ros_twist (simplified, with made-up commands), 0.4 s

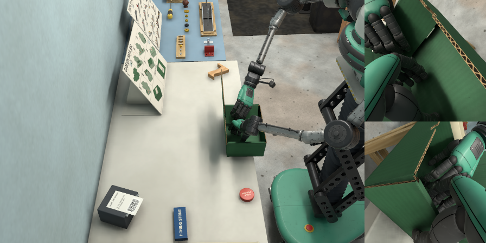R 453 -103 842, 50 5 -86, 1 100 7, 40, tips 14 19 124, 20 76 125, 4 73 125, -12 71 121, -27 73 109. L 461 32 818, 28 -2 -96, 3 100 -2, 59, tips 13 -11 124, 20 -83 124, 4 -87 125, -12 -87 122, -28 -89 109. Base. Camera 661 1237 2085, 2 -72 -69, -100 0 -4

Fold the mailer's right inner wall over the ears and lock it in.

right_twist: {linear: {x: -0.002, y: -0.006, z: -0.030}, angular: {x: -0.09, y: 0.18, z: -0.02}}
right_gripper: {position: 0.033}
right_thumb: {thumb_x: 0.001, thumb_y: -0.005, thumb_z: 0.002}
right_index: {index_x: -0.001, index_y: -0.001, index_z: 0.000}
right_middle: {middle_x: 0.000, middle_y: -0.004, middle_z: 0.000}
right_ring: {ring_x: 0.000, ring_y: -0.003, ring_z: 0.000}
right_little: {little_x: 0.000, little_y: -0.005, little_z: 0.000}
left_twist: {linear: {x: 0.000, y: 0.000, z: 0.000}, angular: {x: 0.00, y: 0.00, z: 0.00}}
left_gripper: {position: 0.063}
left_thumb: {thumb_x: 0.000, thumb_y: 0.000, thumb_z: 0.000}
left_index: {index_x: 0.000, index_y: 0.000, index_z: 0.000}
left_middle: {middle_x: 0.000, middle_y: 0.000, middle_z: 0.000}
left_ring: {ring_x: 0.000, ring_y: 0.000, ring_z: 0.000}
left_little: {little_x: 0.000, little_y: 0.000, little_z: 0.000}
cmd_vel: {linear: {x: 0.000, y: 0.000}, angular: {z: 0.000}}
